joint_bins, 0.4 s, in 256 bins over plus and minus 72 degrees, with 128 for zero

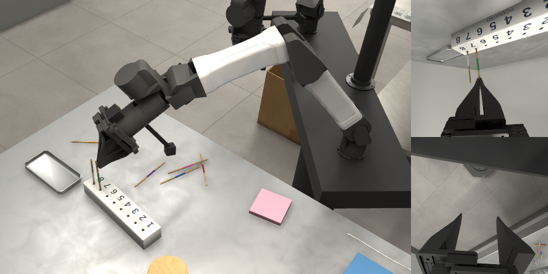R joints 53 32 68 79 92 50, 270 27 106, 4 0 -100, -5 100 0, 75. L joints -11 40 70 13 100 5, 665 445 117, 78 33 -53, -38 93 3, 3. Camera 499 1192 885, -5 -73 -68, -100 4 4

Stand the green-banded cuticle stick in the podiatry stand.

128 128 128 128 128 128 255 128 129 133 122 128 128 0
